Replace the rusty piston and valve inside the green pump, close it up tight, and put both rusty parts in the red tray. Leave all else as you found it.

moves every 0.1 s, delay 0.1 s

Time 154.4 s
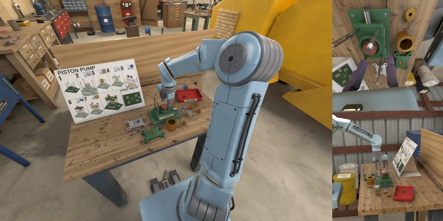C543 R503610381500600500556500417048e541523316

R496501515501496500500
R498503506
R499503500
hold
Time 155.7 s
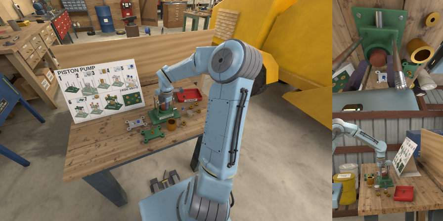C543 R501622387500600500560500420048e542530328

R499501501
hold
R501500500500500500478
hold
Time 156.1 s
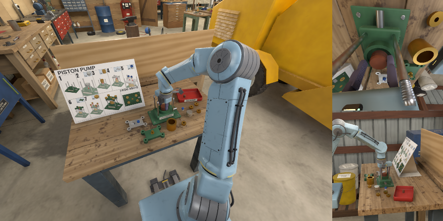C543 R501623387500600500560500420048e542531330

R500500500
hold
hold
hold
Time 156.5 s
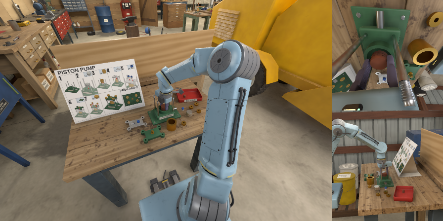C543 R501623387500600500560500420037e542531329

hold
hold
R500491500
R500481500
R500466499
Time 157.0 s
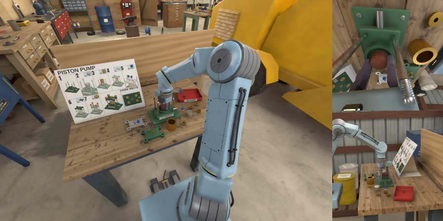C543 R501622387500600500560500420037e542530329

R500454500
R499446500
R501447501
R507457506
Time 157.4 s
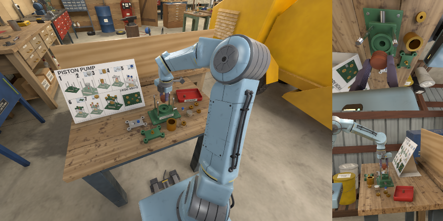C543 R501603388500600500560501420037e540525321

R515467513
R525488523e511507512
R534503530e516513521
R539513534e518516524
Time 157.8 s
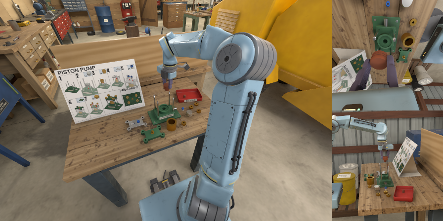C543 R507589393500600500560500420037e542525320

R539515534
R540515535
R540515535
R539515534
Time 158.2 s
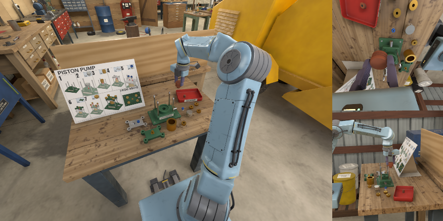C543 R523594406500600500560500420037e549533330

R539516535
R539516535
R538516534
R534520530
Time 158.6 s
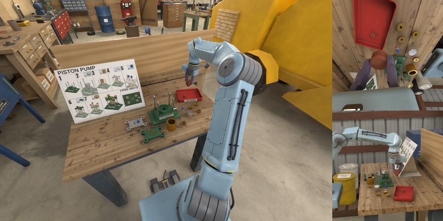C543 R540601421500600500560500420037e555544342

R528524525
R516522514
R506519506
R501513501
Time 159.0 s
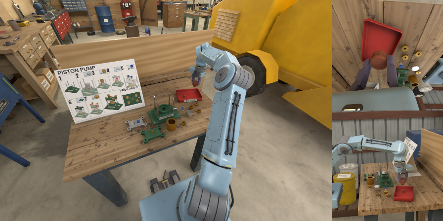C543 R554612432500600500560500420037e558555351

R500507500
R500502499
hold
hold
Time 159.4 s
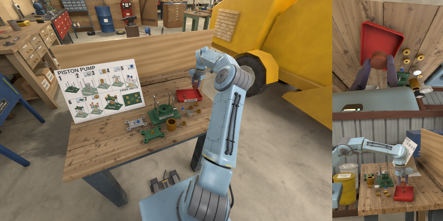C543 R555616433500600500560500420037e559556351

hold
R498507500e504504501
R497515500
R497527500
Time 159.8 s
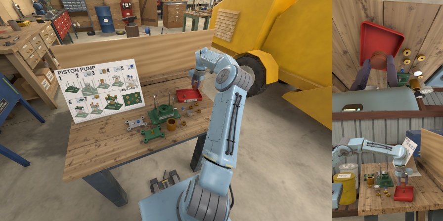C543 R554618433500600500560500420037e560556352

R498532500
R499528500
R500517500
R500510500
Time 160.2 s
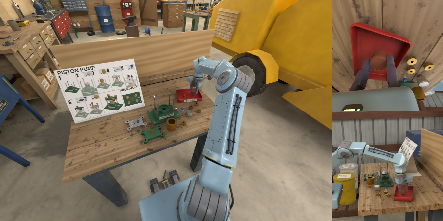C543 R553629433500600500560500420037e562560353

R500508500
R500504500
hold
hold
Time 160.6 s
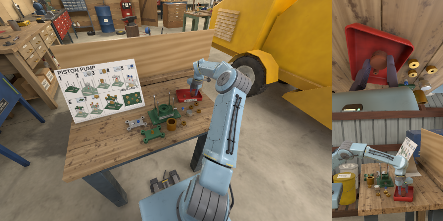C543 R554632433500600500560500420037e562561354

hold
R500501500
R500502500
hold
hold
R500502500500500500511
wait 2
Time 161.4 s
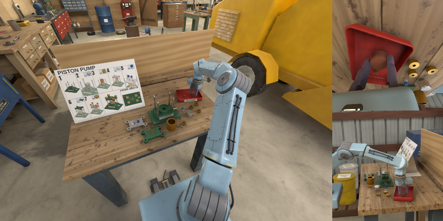C543 R554633433500600500560500420041e563561354

hold
R500496499
R501488498
R501477497
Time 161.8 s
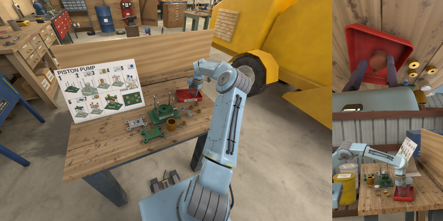C543 R554632432500600500560500420048e563561354

R500466495
R497466487
R493479473
R489494461e508470470
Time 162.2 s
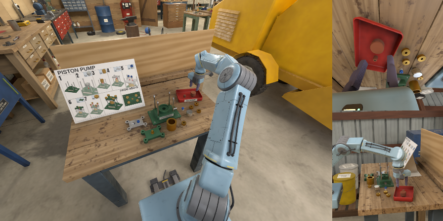C543 R553619428500600501560501420048e561554349

R486503453
R486507448
R486509446
R486509448
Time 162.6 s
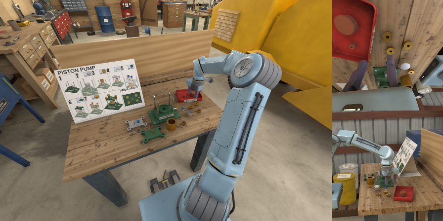C543 R547620407500600501560501420048e564541335

R485509449499500500500
R488507456
R492505470
R495504483
